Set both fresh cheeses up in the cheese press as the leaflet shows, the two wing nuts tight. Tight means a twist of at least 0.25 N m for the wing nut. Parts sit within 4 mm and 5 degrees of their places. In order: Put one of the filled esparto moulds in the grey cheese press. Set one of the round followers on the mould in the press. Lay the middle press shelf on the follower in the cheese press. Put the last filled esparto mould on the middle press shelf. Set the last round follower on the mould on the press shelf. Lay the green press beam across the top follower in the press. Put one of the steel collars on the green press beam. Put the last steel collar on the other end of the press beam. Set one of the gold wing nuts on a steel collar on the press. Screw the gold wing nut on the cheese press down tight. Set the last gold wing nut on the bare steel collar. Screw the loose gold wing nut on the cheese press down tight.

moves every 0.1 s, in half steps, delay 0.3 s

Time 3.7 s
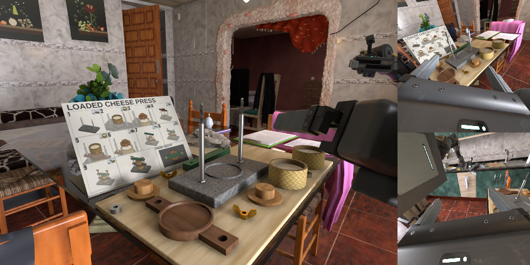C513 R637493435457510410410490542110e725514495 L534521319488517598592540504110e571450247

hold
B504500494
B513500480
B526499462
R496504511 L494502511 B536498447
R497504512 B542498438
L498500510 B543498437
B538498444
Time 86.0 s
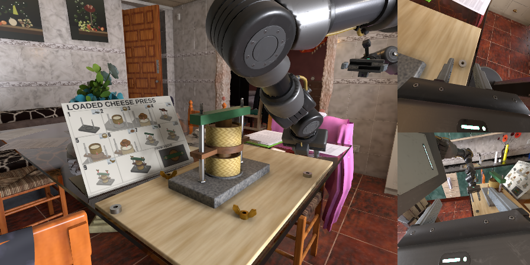C513 R644493466435510425424490565110e745514500 L582564422541564565584500447046e513489338

hold
hold
L506514508
L510530518
L512540523
L511540521
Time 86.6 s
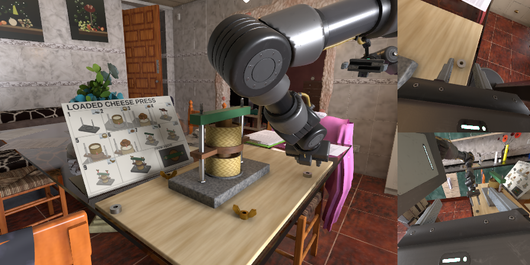C513 R644493466435510425424490565110e745514500 L584568423541563566585500447046e514494341

L512538517
L510532513
L507522510500498500500
L506516508
L502510504
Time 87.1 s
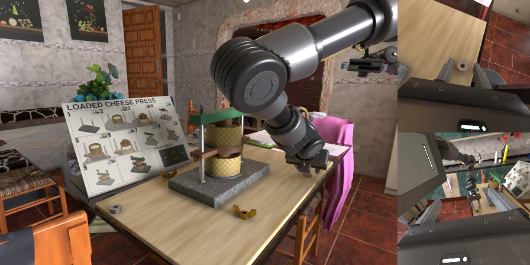C513 R644493466435510425424490565110e745514500 L587578429541563566585500447046e516502348

L501504502
hold
L502500499500500500460
L500500500500500500460
L500500500500500500460
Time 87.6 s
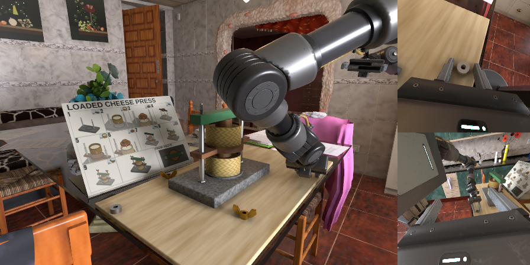C513 R644493466435510425424490565110e745514500 L588581430541563566585500448046e517504349

L500500500500500500460
L500500500500500500472
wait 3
L500490500
L500480500
L498468501
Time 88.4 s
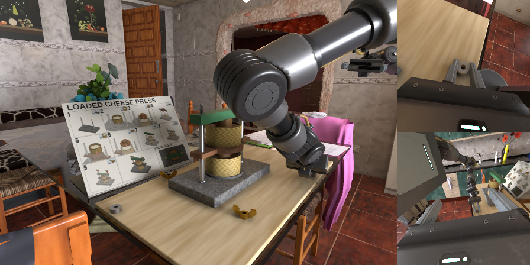C513 R644493466435510425424490565110e745514500 L588581430541563566585500448026e517505349

L496460500
L486450502500496500500
L476444504500490500500
L466436506500486500500
L457430507500484500500
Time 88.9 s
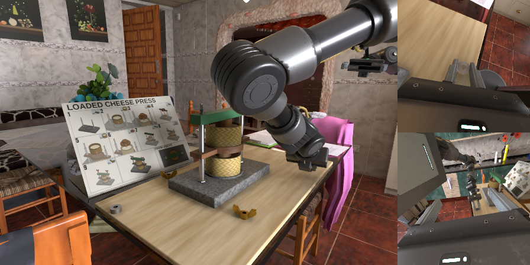C513 R644493466435510425424490565110e745514500 L586573430540563566586500449026e515500347

L447422508502482499500
L437416510500480500500
L430412510500480500500
L427410512500478500500
L422408512500478500500
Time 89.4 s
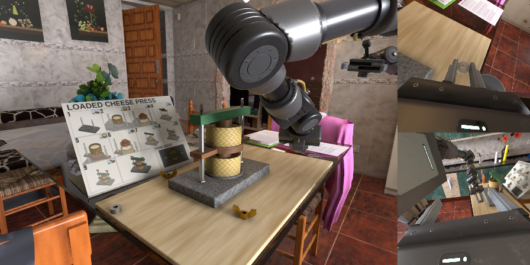C513 R644493466435510425424490565110e745514500 L575555432530563572592500462026e513486339

L422406512500476500500
L422410510500478500500
L422410510500478500500
L424412511500478500500
L430420510500478500500
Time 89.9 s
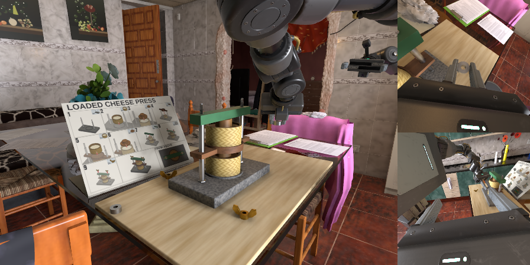C513 R644493466435510425424490565110e745514500 L556532434516563576598500480026e514471328

L441432510500482500500
L455448506500486500500
L476470504
hold
L500498500
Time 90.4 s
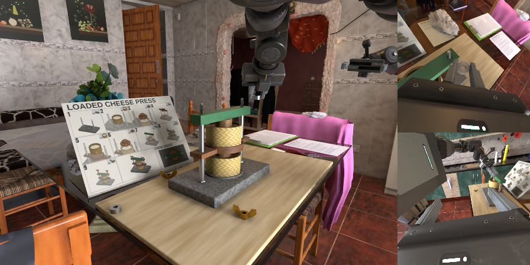C513 R644493466435510425424490565110e745514500 L540514435504563578600499496026e516465323

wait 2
L494502511501500502500
L486504523
L482506529
L481504528
L484504524
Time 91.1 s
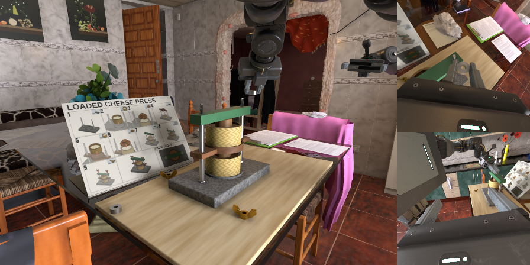C513 R644493466435510425424490565110e745514500 L538512437502563578600500497026e515466325

L487502521
L490502517
L489502516
L492502512
L495500509
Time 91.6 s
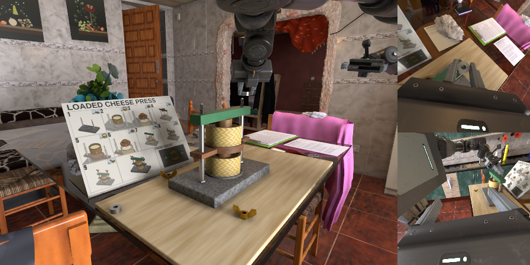C513 R644493466435510425424490565110e745514500 L534514443502563578600500497026e513467330

L497502503
L500504500
L502506499
L500508500
L500512500
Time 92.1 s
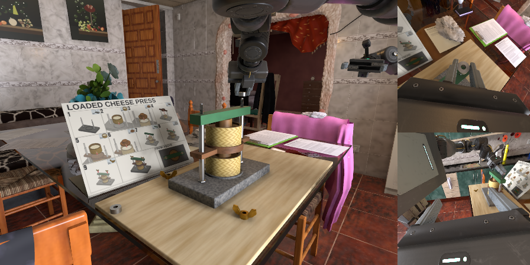C513 R644493466435510425424490565110e745514500 L532514445502563578600500497026e512468332

L500512500
L502512499
L500510500
hold
L500502500
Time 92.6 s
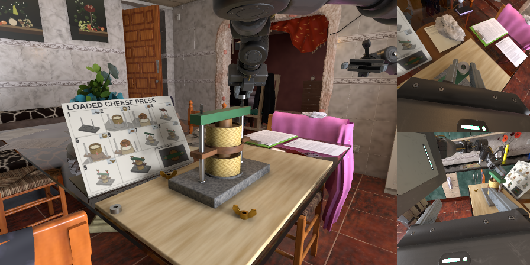C513 R644493466435510425424490565110e745514500 L532517445502563578600500497026e512468332

hold
hold
L500508500
L500516500
L500522500
L499520498
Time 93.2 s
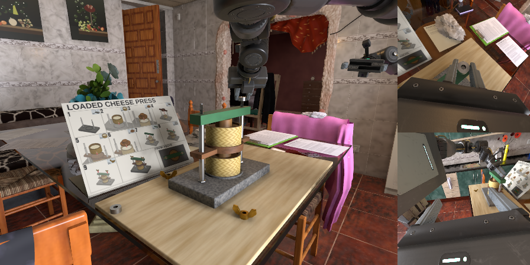C513 R644493466435510425424490565110e745514500 L532518445502563578600500497026e512469332

L500518500
L500512500
hold
hold
L502502499498500501516
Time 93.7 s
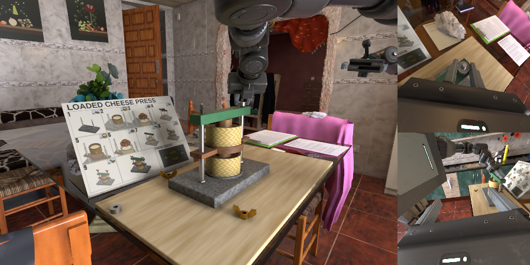C513 R644493466435510425424490565110e745514500 L532523445502563578600500497026e512470332

hold
L500502500500500500500
hold
hold
hold
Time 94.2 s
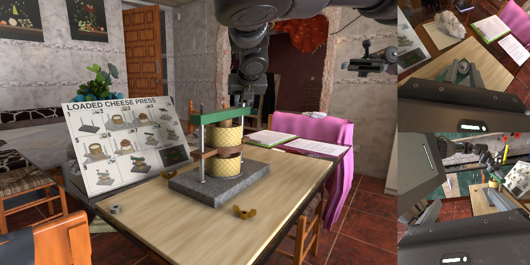C513 R644493466435510425424490565110e745514500 L532523445502563578600501497026e512470332

hold
hold
hold
hold
L500488480
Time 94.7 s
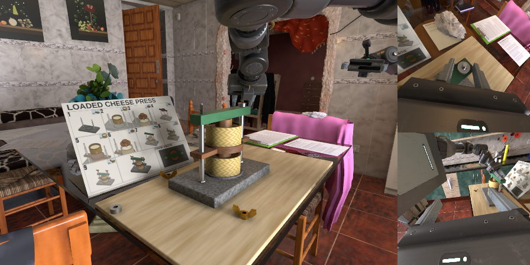C513 R644493466435510425424490565110e745514500 L532523445502563578600500497042e512470332

L498472460500498500503
L493458433501490502500
L487456414501482502500
L482468397501476502500
L477488390502474499500
L473512396502476499500
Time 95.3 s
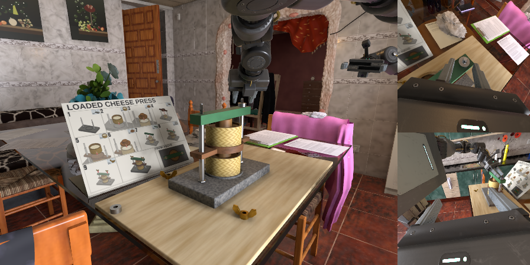C513 R644493466435510425424490565110e745514500 L531518436499563578600501501045e517464319

L469528404502478499500e565430428
L461542410500478500500e552424454
L447550412500476500500e542442467
L433552420503474501500
L420556426503474501500
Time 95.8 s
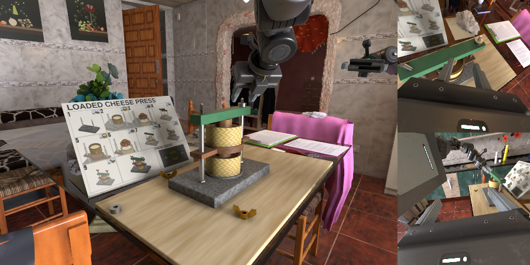C513 R644493466435510425424490565110e745514500 L526518411483562577598501522045e534449298

L409556435503474501500
L403554446501474502500
L398552455501474502500
L396550460500474500500
L393548464502472499500
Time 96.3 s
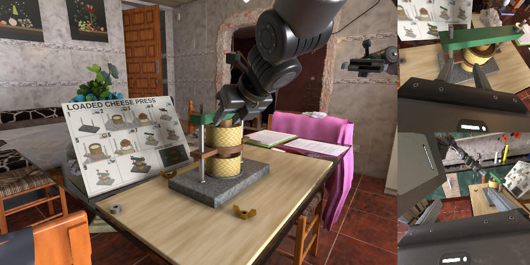C513 R644493466434510425424490565110e745514500 L507532392466560572591501542045e537448294

L393548464503472501500
L391550464501472502500e472538525
L392550466501474502500
L394552472501474502500
L397556475500476500500
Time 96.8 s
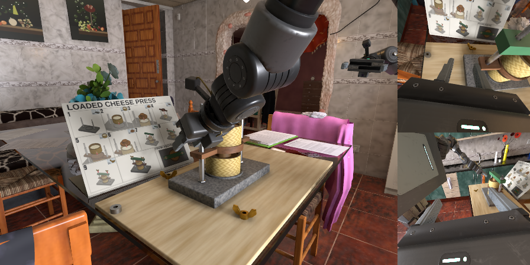C513 R644493466434510425424490565110e745514500 L481544381450559563579500561045e531456300

L403562481500484500500
L408564490500492500500
L428564499
L449556507500498500500
L472540510
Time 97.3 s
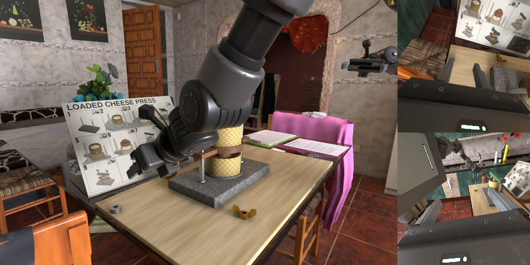C513 R644493466434510425424490565110e745514500 L456558374440559554567500574045e521466312

hold
hold
hold
hold
L494516507
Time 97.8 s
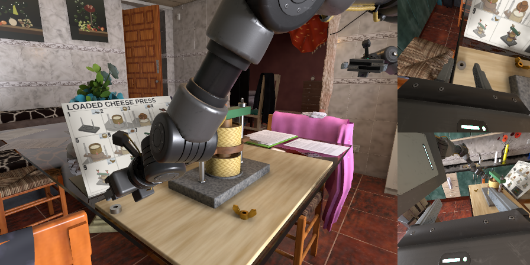C513 R644493466435510425424490565110e745514500 L446568374440559554567500574045e517473321

L488532512
L484544518
L483542516
L485538515500498500500
L488530512
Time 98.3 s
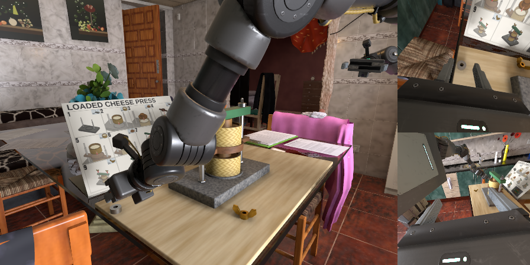C513 R644493466434510425424490565110e745514500 L445572376440559554567500575045e515478326

L491524508
L492516508
hold
L498502501
hold
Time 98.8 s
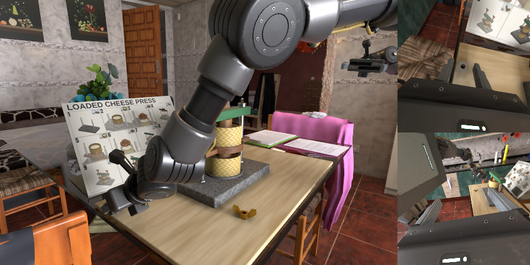C513 R644493466435510425424490565110e745514500 L441580379439559553566500575045e514485333

L500500500500500500460
L501500502500500500460
L501500502500500500460
L500500500500500500472
hold
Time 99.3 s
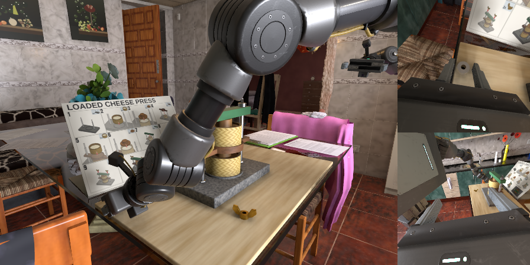C513 R644493466435510425424490565110e745514500 L441581379439559553566500575028e514486334

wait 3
L500490500
L500480500
L500468500
L502458499
L507448501500502500500
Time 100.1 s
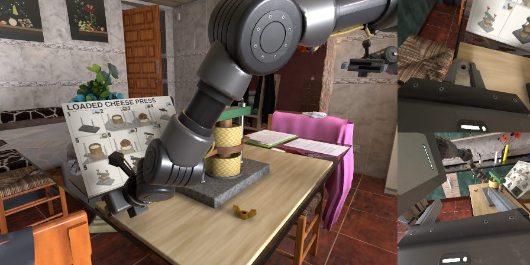C513 R644493466435510425424490565110e745514500 L441580379439559553566500575027e514484332

L510438502500504500500
L517430504500506500500
L527422506
L539416509500506500500
L549408513500506500500
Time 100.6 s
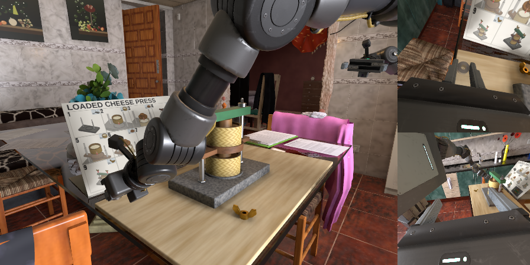C513 R644493466435510425424490565110e745514500 L442568380440559554567500574027e516474323

L559408516502508499500
L567408519502508499500
L577412521500508500500
L582416523500508500500
L588422523500508500500e542472451
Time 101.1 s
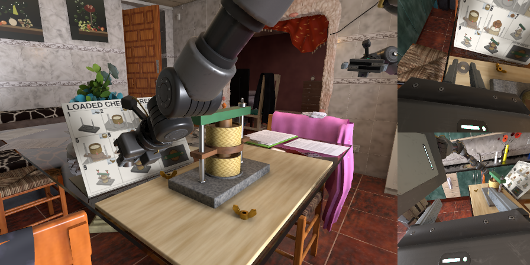C513 R644493466435510425424490565110e745514500 L454546383442559557571500571027e525461307

L591426524500506500500
L594432527499506498500
L596438526499508498500
L594444525502508499500
L589450525502506499500
